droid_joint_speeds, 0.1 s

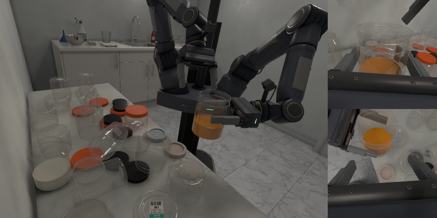R joints -27 15 5 113 137 -33 26, 469 -42 283, 54 20 -82, 49 -87 11, 110. L joints 0 48 -5 95 83 70 36, 538 0 230, 17 -98 -7, -98 -17 0, 90. Torso joints 488. Camera 1009 -85 449, -89 -10 -44, -16 98 9

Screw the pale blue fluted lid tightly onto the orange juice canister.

[0.83, 0.01, 0.42, 0.01, 0.83, -0.44, -2.36, 0.00, 0.00, 0.00, 0.00, 0.00, 0.00, 0.00, 0.00, 0.26, 0.000]
